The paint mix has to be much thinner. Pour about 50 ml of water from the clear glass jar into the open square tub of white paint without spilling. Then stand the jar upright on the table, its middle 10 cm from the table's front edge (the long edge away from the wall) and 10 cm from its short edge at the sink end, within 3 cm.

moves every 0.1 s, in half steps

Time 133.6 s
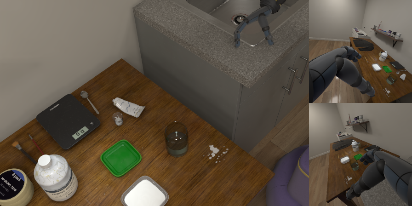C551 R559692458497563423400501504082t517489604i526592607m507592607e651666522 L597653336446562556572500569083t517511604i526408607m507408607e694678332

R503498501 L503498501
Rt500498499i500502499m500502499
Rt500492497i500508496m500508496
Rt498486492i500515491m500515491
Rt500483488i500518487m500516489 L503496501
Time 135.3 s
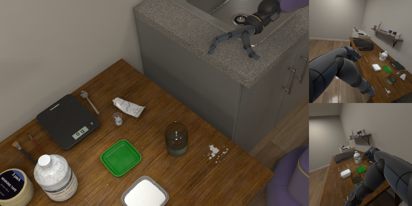C551 R540696445480552417403475508082t517469590i526613592m507613592e639678514 L597653336446562557572500569083t517511604i526408607m507408607e694678332

R418510450490502534500
R415508452491500531500
R412506455493500531500
R409502460494498528500e348460506
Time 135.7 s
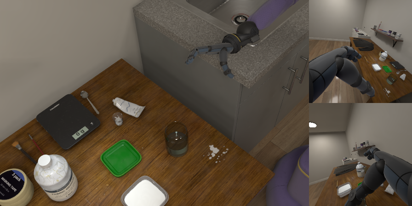C551 R520698434469541414412454510082t517469590i526613592m507613592e611676516 L597653336446562556572500569083t517511604i526408607m507408607e694678332

R408496463495494526500e361464479
R407488465499488520500
R405482471502482512500
R414478478505478502500
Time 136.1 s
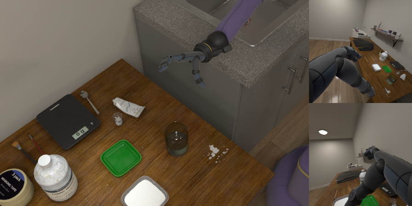C551 R499696426474536411418443501082t517469590i526613592m507613592e582666510 L597653336446562556572500569083t517511604i526408607m507408607e694678332

R428476487507474491500
R448478494507474480500
R466480500508476476500
R479486502509478473500
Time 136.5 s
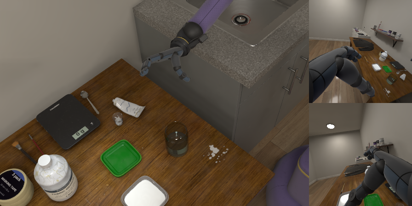C551 R489693426497543410412456482082t517469590i526613592m507613592e565652504 L597653336446562556572500569083t517511604i526408607m507408607e694678332

R486486501509478473500
R491490499508480471500
R494492500508480471500
R497494499506480472500
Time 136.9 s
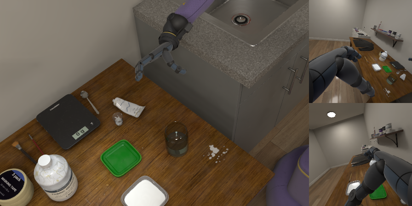C551 R487692426520547414409476466082t517469590i526613592m507613592e558644498 L597653336446562556572500569083t517511604i526408607m507408607e694678332

R499494498505480470500
R501496497506484472500
R502496499506486476500
R504498499504490483500
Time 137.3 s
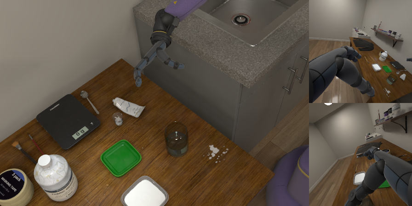C551 R486692426539545420411496454082t517469590i526613592m507613592e554642488 L597653336446562556572500569083t517511604i526408607m507408607e694678332

R506498498502492489500
R506498498502496493500
hold
R504494500500500500500
hold
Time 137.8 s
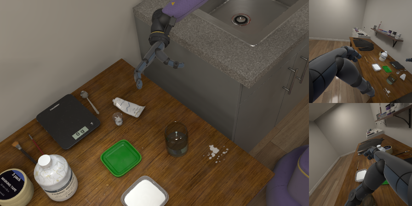C551 R487692426543544421412500452082t517469590i526613592m507613592e553643483 L597653336446562556572500569083t517511604i526408607m507408607e694678332

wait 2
R504498500
R504504500e502514493 L504504500e499506498
R504514500e500524496 L504516500e499518498
R504526499e499532498 L502528499e497530497
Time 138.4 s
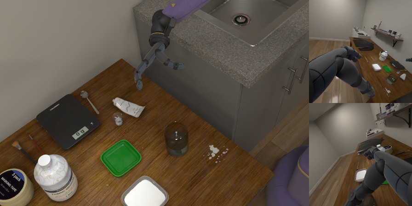C551 R487694426543544421412500452082t517469590i526613592m507613592e553646483 L597655336446562557572500569083t517511604i526408607m507408607e694680332

R504534499e498540501 L502536499e497538497
R504544500e500548494 L502544499e502544499
R503546501e498550490 L504548500e504544500
R504542499e497548493 L504546500e502544499
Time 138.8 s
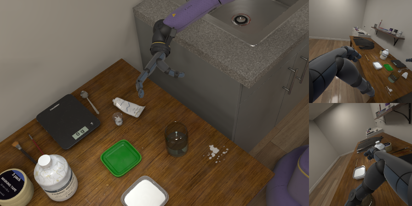C551 R486704426543544421412500452082t517469590i526613592m507613592e553655483 L597665336446562556572500569083t517511604i526408607m507408607e695689332

R504536500e497540503 L504538500e497542497
R504534500e497538508 L502534499e494540496
R503536501e498540505 L502538499e496542495
R504538499e497544503 L503540501e499544496
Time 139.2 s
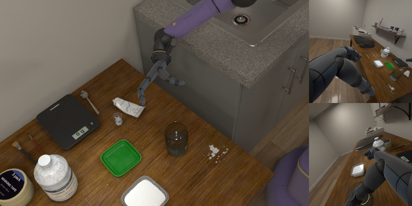C551 R487713426543544421412500452082t517469590i526613592m507613592e552664484 L597674336446562556572500569083t517511604i526408607m507408607e694699331

R504534499e496540506 L504538500e496542495
R504536500e496540506 L504538499e496542495
R504538500e497542503 L504538499e496542495
R504538500e497542503 L502538499e496542495
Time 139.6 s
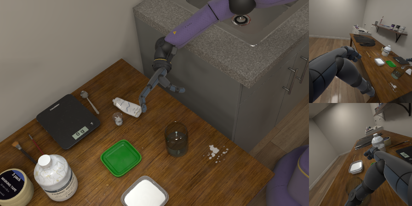C551 R487722426543544421412500452082t517469590i526613592m507613592e552673487 L597683336446562557572500569083t517511604i526408607m507408607e694708331

R504536500e497540503 L503538501e496542495
R503534501e495538504 L504536500e496542495
R504534499e495540504 L504536500e496542495
R504534499e496540506 L502536499e493542494
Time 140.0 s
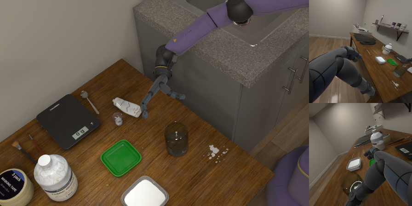C551 R487731426543544421412500452082t517469590i526613592m507613592e551681488 L597692336446562556572500569083t517511604i526408607m507408607e693718330

R503534501e496538506 L502536499e493542494
R503534501e496538506 L504536500e493542494
R504528500e497536510 L504530500e490542491
R504518500e497528514 L504520500e487534490
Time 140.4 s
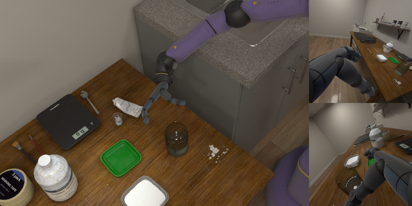C551 R487739426543544421412500452082t517469590i526613592m507613592e551689491 L597700336446562556572500569083t517511604i526408607m507408607e692727328

R504506500e498516507 L503508503e491520493
hold
hold
L504500499
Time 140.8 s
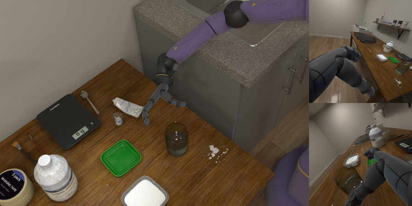C551 R487740426543544421412500452082t517469590i526613592m507613592e551691493 L597701336446562556572500569083t517511604i526408607m507408607e691729328

hold
R502498499
R503502497t500506506i500488509m500488509
R505514492500498500500t500511509
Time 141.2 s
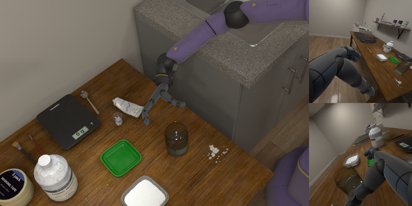C551 R487741426543544421412500452082t517470591i526611594m507611594e551691492 L597701336446562556572500569083t517511604i526408607m507408607e691729328

R508526482500494500500t500511509i500488509m500488509
R510536475500488500500i500495504m500495504
R512538470500484500500t500504503i500496503m500496503
R520532462501484502500t500503502
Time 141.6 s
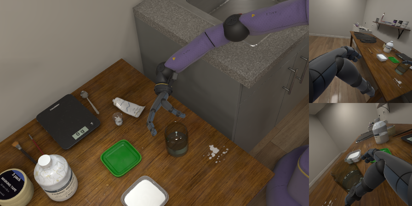C551 R488748421550544425416500445082t517481600i526600602m507600602e549698480 L597701336446562556572500569083t517511604i526408607m507408607e691729328

R528522457501488502500t500501501i500494502m500496501
R529512463500494500500t500495496i500499500m500499500
R524504469t499500500
R519498478t500506502i500495502m500498501 L503498501
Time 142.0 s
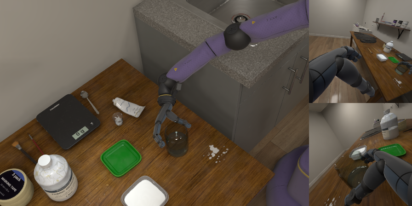C551 R493752413554544428420500440082t517479599i526597603m507597603e550700477 L597701336446562556572500569083t517511604i526408607m507408607e691729328

R514496486t500501501i500501500m500501500
Rt500503501i500499500m500500501
Rt500498499i500503499m500503499
Rt500503501i500496502m500496502
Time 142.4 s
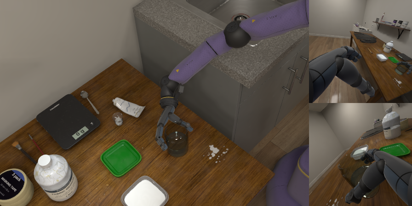C551 R495752411554544428420500440082t517483601i526597604m507597604e550700478 L597701336446562556572500569083t517511604i526408607m507408607e691729328

Rt500504502
R504496500i500495503m500495503
Rt500504502i500496501m500496501
Rt500503502i500496501m500496501
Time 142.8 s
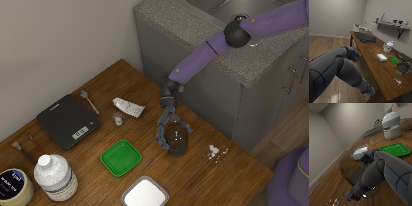C551 R495752411554544428420500441082t517488603i526591606m507591606e550700479 L597701336446562556572500569083t517511604i526408607m507408607e691729328

Ri500495500m500495500
Rt500503501i500494500m500494500
Rt500504501i500499500m500499500
Rt500504501i500501500m500501500
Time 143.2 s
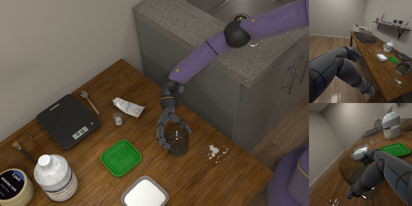C551 R495752411553544428420500441081t517491605i526588606m507588606e550700479 L597701336446562557572500569083t517511604i526408607m507408607e691729328

Rt500508502i500496501m500497501
Rt500521503i500485501m500491501
Rt501534502i500475500m500486501
Rt501539499i500472498m500484500
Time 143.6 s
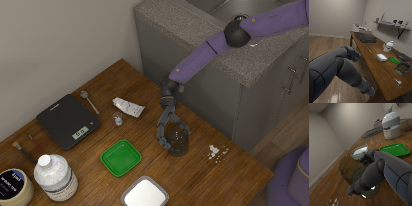C551 R495752411553544428420500441074t517497606i526586607m507587607e550700479 L597701336446562556572500569083t517511604i526408607m507408607e691729328

Ri500472498m500484500
Rt501536499
Rt501535499i500471498
Rm500483500
